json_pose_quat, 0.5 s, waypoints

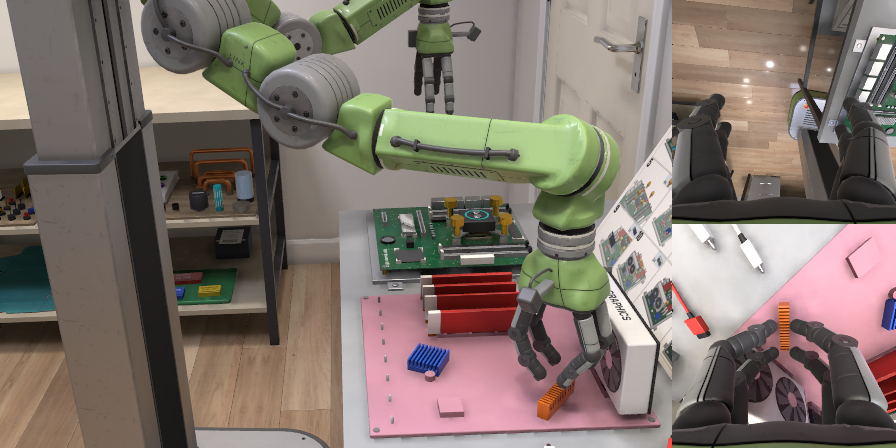R 549 -399 55, 2 0 -100, -81 58 -2, 13, tips 18 -15 147, 18 15 147, -18 14 146, -18 -14 147. L 435 355 169, 0 0 -100, 13 -99 0, 126, tips 18 74 147, 18 -74 147, -18 -74 147, -18 74 147. Base. Camera 368 -1186 588, -8 91 -41, 100 7 -4
{"right": {"position": [0.549, -0.399, 0.055], "rotation": [0.009, -0.458, 0.889, -0.007], "gripper": 0.013, "thumb": [0.018, -0.015, 0.147], "index": [0.018, 0.015, 0.147], "middle": [-0.018, 0.014, 0.146], "ring": [-0.018, -0.014, 0.147]}, "left": {"position": [0.435, 0.355, 0.169], "rotation": [0.000, 0.998, 0.066, -0.002], "gripper": 0.126, "thumb": [0.018, 0.074, 0.147], "index": [0.018, -0.074, 0.147], "middle": [-0.018, -0.074, 0.147], "ring": [-0.018, 0.074, 0.147]}, "base": [0.000, 0.000, 0.000]}

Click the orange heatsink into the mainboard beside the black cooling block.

{"right": {"position": [0.550, -0.398, 0.034], "rotation": [0.001, -0.454, 0.891, -0.001], "index": [0.018, 0.014, 0.147], "middle": [-0.018, 0.014, 0.147], "ring": [-0.018, -0.015, 0.147]}, "left": {"rotation": [0.001, 0.998, 0.066, -0.002]}}
